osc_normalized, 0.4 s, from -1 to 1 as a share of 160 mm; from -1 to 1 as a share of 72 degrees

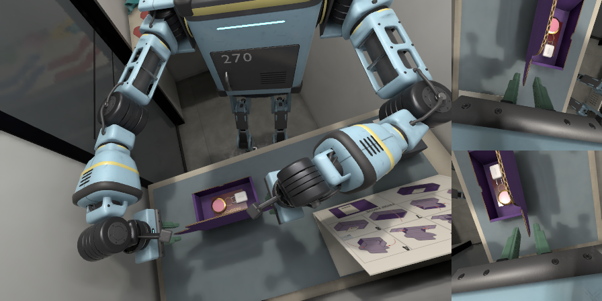R 611 -204 206, -10 26 -96, 95 32 -1, 25. L 518 59 205, 6 -25 -97, -94 -33 2, 26. Base. Camera 602 56 798, -37 -21 -91, -9 98 -19

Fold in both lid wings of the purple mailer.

[-0.005, 0.067, -0.206, -0.001, -0.016, 0.000, 0.54, 0.019, -0.039, -0.201, 0.006, -0.013, 0.000, 0.53, 0.000, 0.000, 0.000]
